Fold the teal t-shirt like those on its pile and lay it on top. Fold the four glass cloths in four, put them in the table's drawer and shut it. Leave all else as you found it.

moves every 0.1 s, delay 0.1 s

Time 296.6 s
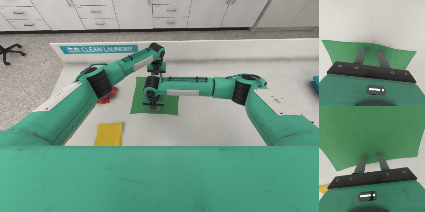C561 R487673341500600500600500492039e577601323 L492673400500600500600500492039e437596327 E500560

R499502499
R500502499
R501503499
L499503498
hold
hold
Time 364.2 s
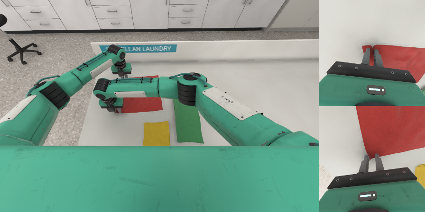C561 R434672337500600500600500502020e525597321 L439673398500600500600500502013e395602316 E500560

L497501498
L497501499500500501507
L496501499
L497501499500500500506
L496501498
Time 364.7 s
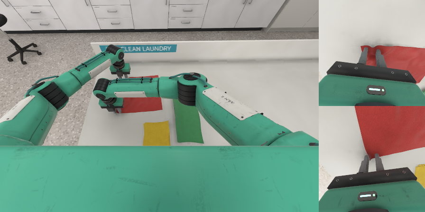C561 R434672337500600500600500502020e525597321 L437673398500600500600500502031e394602316 E500560

L497501498500500501507
L497501498
L498501499
L498501499
hold
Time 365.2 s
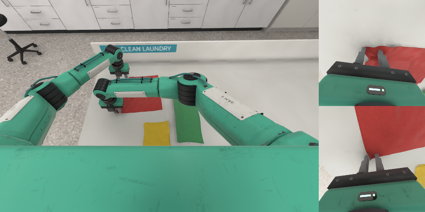C561 R434672337500600500600500502020e525597321 L436673397500600500600500502038e394602315 E500560

hold
hold
R500491499500500500503 L500494498
R499483499500500500508 L500487498499500500500
R499481499 L501482499
R502484499500501500504 L504483499
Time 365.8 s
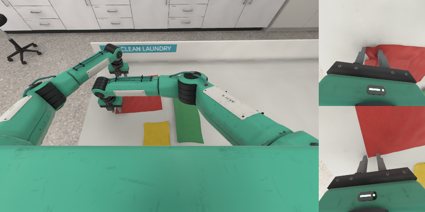C561 R434668337500600500600500502028e525595322 L436671397500600500600500502038e393601315 E500560

R510489500 L511487498
R519493501500500500504 L518491498
R527495503 L526494498
R531496503500500500504e529497509 L530495498
R532497503e530498508 L532496498
